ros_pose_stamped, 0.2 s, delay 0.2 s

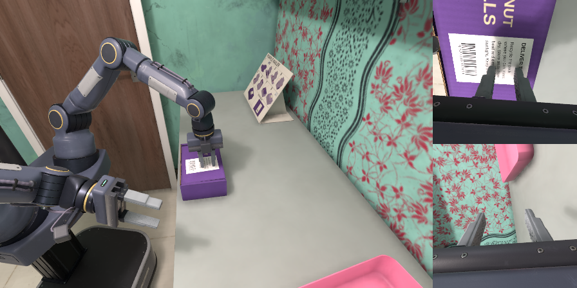R 543 -185 1002, 96 0 -28, -28 0 -96, 60. L 596 125 887, 3 1 -100, 96 26 3, 28. Base. Camera 737 -471 1402, -14 80 -58, 99 15 -4
right_pose: {position: {x: 0.5429, y: -0.1852, z: 1.0025}, orientation: {x: -0.564, y: 0.565, z: -0.423, w: 0.427}}
right_gripper: {position: 0.0598}
left_pose: {position: {x: 0.5955, y: 0.1249, z: 0.8872}, orientation: {x: 0.607, y: 0.795, z: 0.012, w: 0.008}}
left_gripper: {position: 0.0279}
base: {forward: 0.0000, left: 0.0000, turn_left: 0.000}

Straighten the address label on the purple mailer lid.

right_pose: {position: {x: 0.5423, y: -0.1852, z: 1.0031}, orientation: {x: -0.564, y: 0.565, z: -0.424, w: 0.427}}
left_pose: {position: {x: 0.5581, y: 0.1145, z: 0.8840}, orientation: {x: 0.607, y: 0.795, z: 0.013, w: 0.008}}
